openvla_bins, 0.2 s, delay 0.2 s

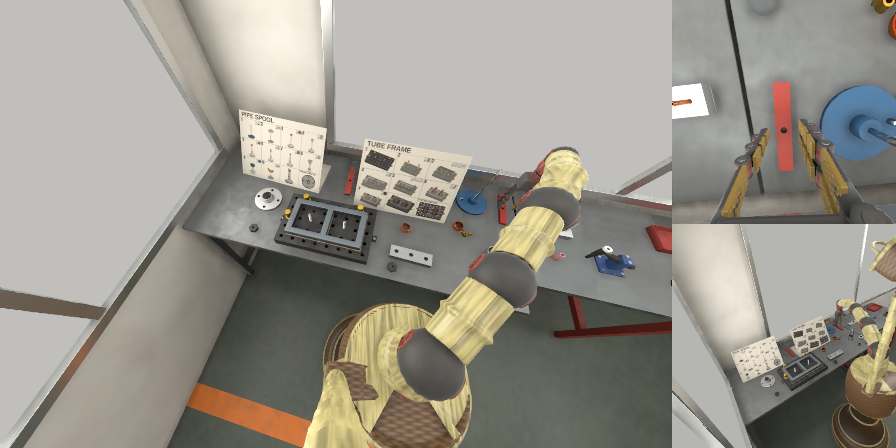R 777 -88 1012, 0 49 87, -95 -27 16, 48. Base. Camera 892, 0 -49 -87

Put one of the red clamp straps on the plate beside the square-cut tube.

129 132 135 128 127 127 92 128 128 128
